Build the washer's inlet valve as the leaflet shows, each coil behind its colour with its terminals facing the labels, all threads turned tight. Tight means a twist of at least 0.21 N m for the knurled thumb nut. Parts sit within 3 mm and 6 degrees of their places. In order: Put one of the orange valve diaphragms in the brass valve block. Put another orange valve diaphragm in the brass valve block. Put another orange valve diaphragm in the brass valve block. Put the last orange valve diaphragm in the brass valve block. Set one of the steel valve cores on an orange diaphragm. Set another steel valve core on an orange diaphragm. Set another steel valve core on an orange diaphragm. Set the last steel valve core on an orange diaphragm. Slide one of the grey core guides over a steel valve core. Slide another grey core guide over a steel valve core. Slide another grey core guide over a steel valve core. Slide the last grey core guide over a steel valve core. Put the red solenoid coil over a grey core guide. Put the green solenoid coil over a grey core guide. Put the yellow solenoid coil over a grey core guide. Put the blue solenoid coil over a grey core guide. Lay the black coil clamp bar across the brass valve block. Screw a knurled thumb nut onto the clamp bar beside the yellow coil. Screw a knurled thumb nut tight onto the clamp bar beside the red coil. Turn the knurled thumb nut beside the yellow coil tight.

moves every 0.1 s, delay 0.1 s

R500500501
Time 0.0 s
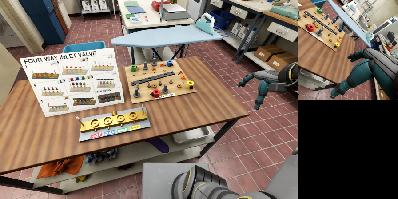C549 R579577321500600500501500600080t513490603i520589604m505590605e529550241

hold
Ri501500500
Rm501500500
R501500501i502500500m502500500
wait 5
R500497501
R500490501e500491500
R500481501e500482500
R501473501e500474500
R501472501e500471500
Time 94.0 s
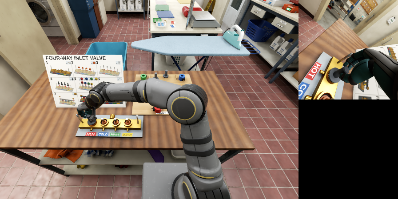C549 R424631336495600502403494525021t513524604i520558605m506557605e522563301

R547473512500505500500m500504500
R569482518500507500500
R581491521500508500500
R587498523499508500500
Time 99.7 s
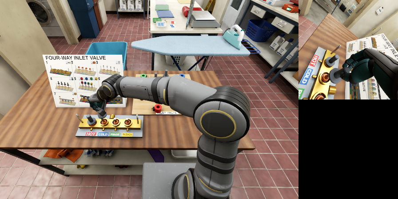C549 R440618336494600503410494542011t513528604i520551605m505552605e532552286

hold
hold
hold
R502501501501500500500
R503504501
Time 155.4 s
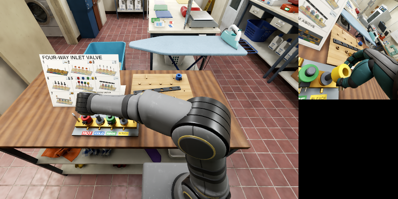C549 R465619336503600504553495584036t512513605i520561605m505562606e520551278

R500514503499502500500t501512499i500495500m500495499
R501518501t501515498i499493499m500494499
R501522500t501513498
R501524500t500509499i499494499m500495499
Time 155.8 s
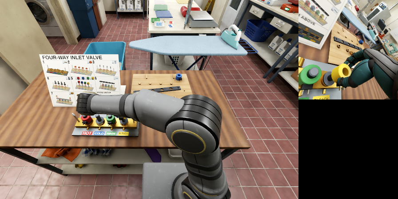C549 R464624337504600503555496583035t512514605i520561606m505562606e518553280

R501524500t500507499i499495499m500496499
R501524501t500505499i499496499m500497499
R501519501t500504499i499497499
R502513501m500498499
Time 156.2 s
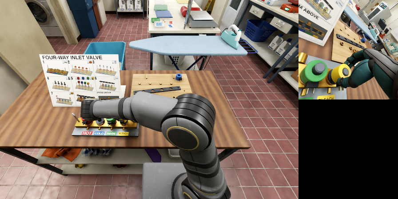C549 R464631337504600503555496583036t512513605i520561606m505562606e516554282

Rt501507499
Rt501511499i500496500m500496499
R501500500t501515498i500493499m500494499
Rt501517497i499492499m500492498
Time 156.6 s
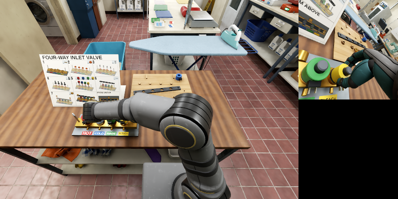C549 R464634337504600503555496583036t512513604i520561606m505562605e515555283

Rt501515497m500493498
Rt501511499i499494499m500494499
Rt501509499i499495499m500495499
Rt500504500i500498500m500498500
R501499501t500501500i500501500m500500499
Rt500499500m500501500
Rt500499500i500502500m500502500
Rt500498500i500502500m500502500
Rt500497500i500503500m500503500
R502491501t500492500i500510500m500509500
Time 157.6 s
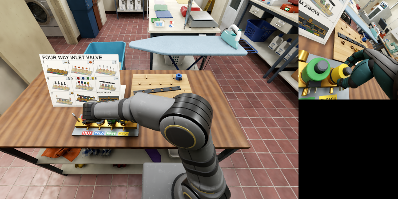C549 R464633337504600503555496583039t512512605i520563606m505564606e515555283

R504479503t501490500i500513500m500512500
R514468514501499501500t501493500
R528464529503498501500
R544470546504498502500
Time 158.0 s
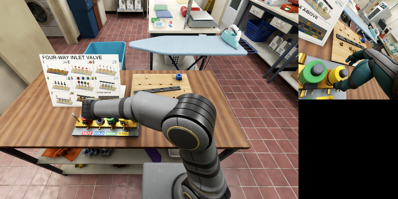C549 R465629338504600503555496583059t512503605i520575606m505575606e517554282

R555482558505497502500
R561493565505497502500
R564501568505496502500
R565505568505496503500
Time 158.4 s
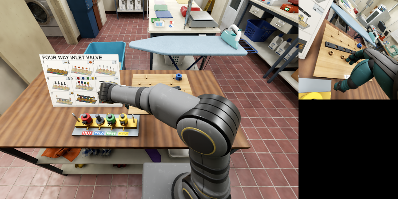C549 R479622353502600507553493584062t513502605i520577606m505577606e524551279

R566506569505496503500
R566508568505496503500
R565509569505496503500
R565511569505496503500
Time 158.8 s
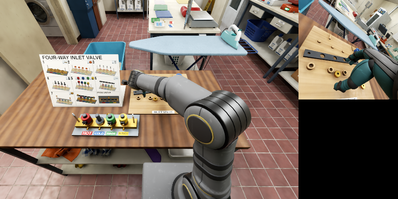C549 R498624374498599512550491586062t513502605i520577606m505577606e528551283

R565513568505496503500
R565515568505497503500
R564515568506496503500
R564517569506496503500
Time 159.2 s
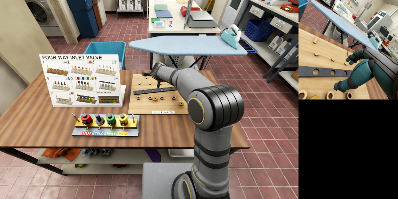C549 R518627395495599516546488588062t513502605i520577606m505577606e532556293

R564518568506496503500
R563519568505497503500
R561519566505497503500
R553521556504497503500
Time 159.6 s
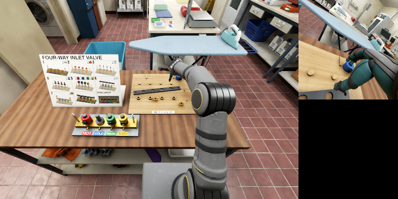C549 R537632415491597521543485589062t513502605i520577606m505577606e540567307

R542523542504498503500
R527520526
R514513514
hold
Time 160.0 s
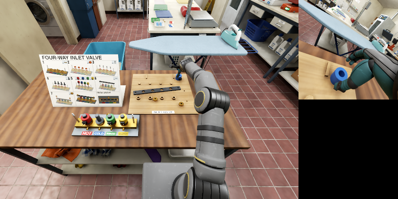C549 R551639430488597523541483590062t513502605i520577606m505577606e549583318

hold
hold
hold
hold
hold
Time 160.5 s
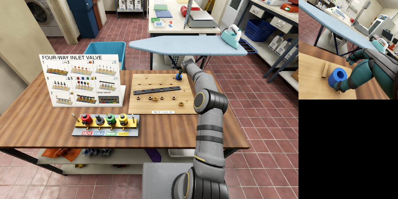C549 R552640432488596525541482589062t513502605i520577606m505577606e549586319

hold
R499499499
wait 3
R500501500i500502500
R500507500t500505500i500496500m500494500
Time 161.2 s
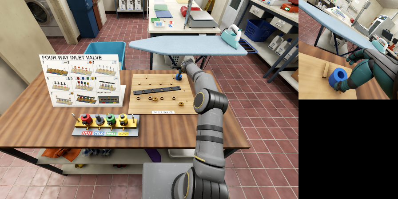C549 R552640432488596525541482589062t513502605i520577606m505577606e549585319

R499513499t500511500i500490500m500488500
R499516499t500511500m500488500
R499516499t500510500i500491500m500493500
Rt500503500i500496500m500495500
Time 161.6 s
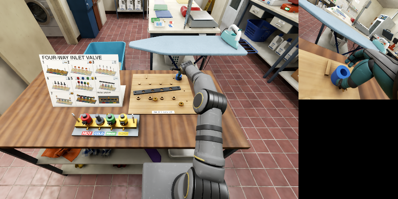C549 R551644432488596524541482589043t513511605i520568606m505566606e549586319

R500506500t500503500i500495500
Ri500498499m500497499
Rt500510498i499495499m500495498
Rt501515497i499494499m500493498
hold
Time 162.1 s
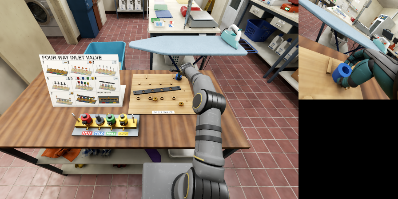C549 R551646432488596525541482589037t513515605i520565605m505563605e549587319

Rt501516497i499490499m500490498
R500498499
R497487497
R491475493e499482492
R473467479500502500500t500513498i500493499m500493498e488462482
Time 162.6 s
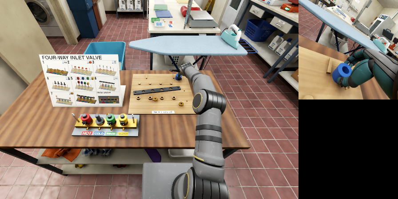C549 R551645431488596524541483589035t513515605i520563606m505562605e548587319

R455468463500504500500t500510498i500495499m500494499
R440471450500506499500t500509499m500495499
R433474442500507500500t501508499i499496499m500496499
R430476440500507500500t501507499i499497499
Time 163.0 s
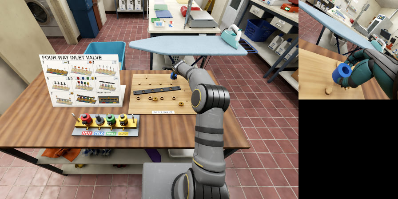C549 R538635421489596525544482588036t512514605i520563605m505562606e542573312

R429478439499507500500t501507499m500497499
R428479439499507500500t501509499m500496499
R428480439499507500500t501512498i500495500m500495499
R427481438500507500500t501516497i500493499m500493498
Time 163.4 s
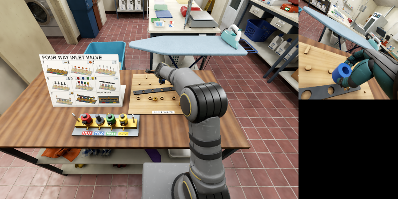C549 R516629403491596526551482584036t513514605i520563605m505562605e529560299

R427482438500507500500t501516497e484486469
R426484438500507500500t501514498
R426485439499507500500t501512498i499495499m500494498
R425486439499506500500t501511498
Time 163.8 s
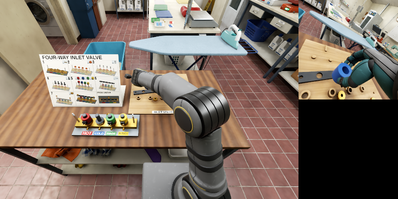C549 R493623385492596527557482580035t513514605i521563605m505562605e523555289

R425487438499506500500t501510499i499496500m500495499
R425489438500507500500
R425490438500507500500t501512498
R425492438500507500500t501511498
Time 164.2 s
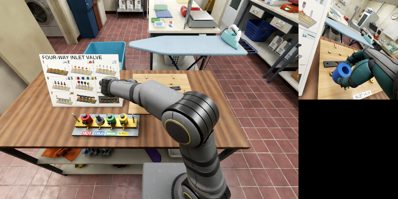C549 R470620366494596527562482576036t513514605i520563606m505562606e517555284

R425492438499506500500t501509499m500496499
R427493439499506500500t501507499i499496499
R431496442499506500500i499497499
R444502453500505500500t501506499
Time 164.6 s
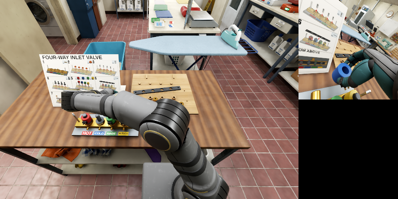C549 R447617348496596527567483572036t513514605i520563606m505562606e505560284

R459509465500504500500t501509499
R477509480t501513498i500495499m500494498
R489506490t501516497i500493499m500493498
R497502497t501516497
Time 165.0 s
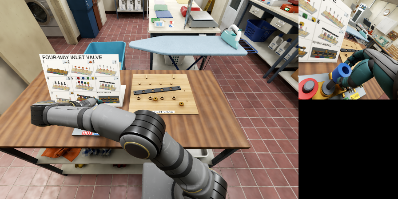C549 R434619337498596527570482569036t513514605i520563605m505562605e494568283

hold
Rt500514497
Rt500513497i499494499
Rt500512498m499494498
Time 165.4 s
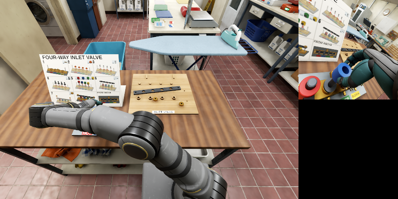C549 R434620337498596527570482569035t513514604i521563605m506562605e493569282

Ri499495499
R502499501t501513498
hold
Rt501514497i499494499
R502499501
